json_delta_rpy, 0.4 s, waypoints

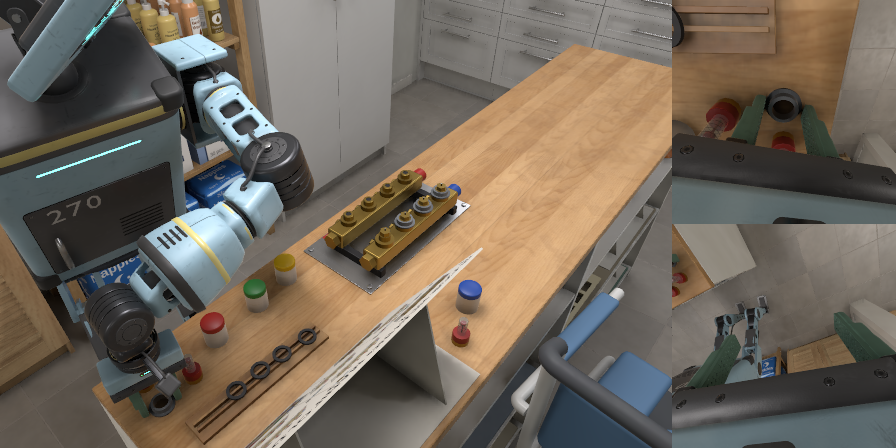R 307 -394 345, 0 0 -100, 0 -100 0, 110. L 446 -72 16, 0 0 -100, -5 -100 0, 43. Base. Camera 989 -93 763, -62 43 -65, 59 80 -3

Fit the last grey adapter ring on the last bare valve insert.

{"right": {"position": {"x": 0.1, "y": 0.0, "z": 0.0}}, "left": {"position": {"x": 0.8, "y": 0.6, "z": -0.3}, "rotation": {"roll": -0.1, "pitch": -0.1, "yaw": 0.0}, "grip": 0.03}, "base": {"forward": -0.1, "left": 0.0, "turn_left": 0.0}}
